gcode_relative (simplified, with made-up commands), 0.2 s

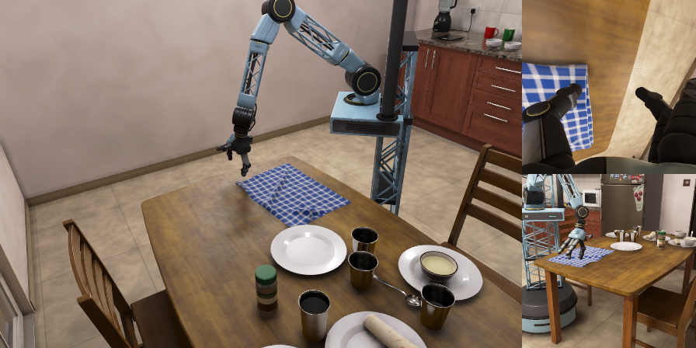R 598 301 87, 25 -18 -95, 74 -60 31, 96, tips 0 -60 176, 30 125 157, 0 59 179, -30 125 157. Camera 0 1835 968, 26 -83 -50, -96 -27 -5

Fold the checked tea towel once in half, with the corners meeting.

G91 G1 X1.0 Y0.2 Z-4.6 A0.0 B0.0 C0.0 S96.1
